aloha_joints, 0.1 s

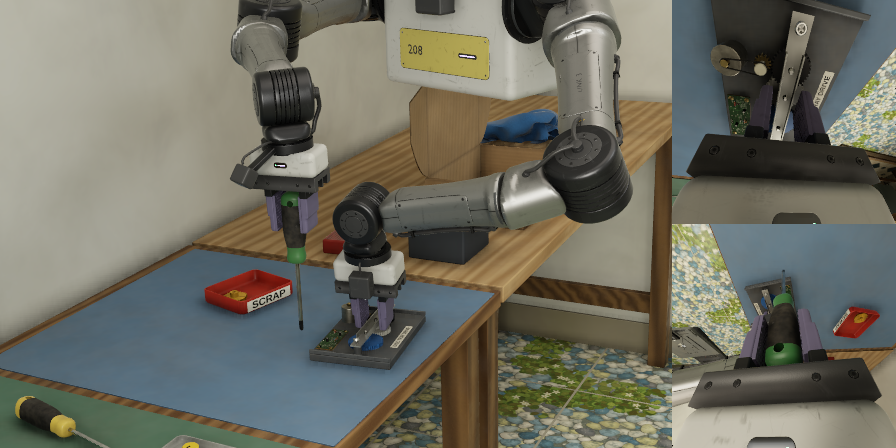R joints 89 -18 -101 43 -81 84 -146, 564 173 234, -4 -2 -100, 46 -89 0, 33. L joints 54 41 -85 106 -113 79 -87, 416 162 40, -12 -7 -99, -47 88 0, 27. Torso joints 386. Base. Camera 1454 1329 707, -61 -73 -31, -76 65 -5
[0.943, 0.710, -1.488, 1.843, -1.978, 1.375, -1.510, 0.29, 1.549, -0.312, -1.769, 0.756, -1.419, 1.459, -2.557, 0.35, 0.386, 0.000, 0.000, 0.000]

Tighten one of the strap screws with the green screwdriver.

[0.944, 0.714, -1.487, 1.850, -1.977, 1.376, -1.508, 0.29, 1.549, -0.312, -1.769, 0.756, -1.419, 1.460, -2.557, 0.00, 0.386, 0.000, 0.000, 0.000]
